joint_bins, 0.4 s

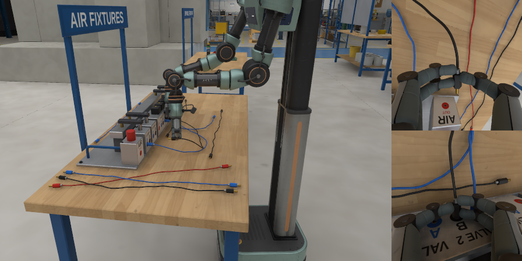R joints 19 -2 54 17 -72 -85, 496 -152 34, 2 30 -96, 16 94 30, 4, tips 0 -12 129, 12 8 131, -12 11 130. L joints 6 -3 84 -17 -91 -85, 439 272 98, -1 24 -97, -7 97 24, 4, tips 0 12 129, 12 -8 131, -12 -10 131. Torso joints 932. Base. Camera 380 1412 584, -1 -93 -37, -100 2 -1

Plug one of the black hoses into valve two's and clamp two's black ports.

112 127 152 126 121 131 0 128 128 128 128 128 128 128 128 128 126 128 131 128 128 128 0 128 128 128 128 128 128 128 128 128 128 129 128 128
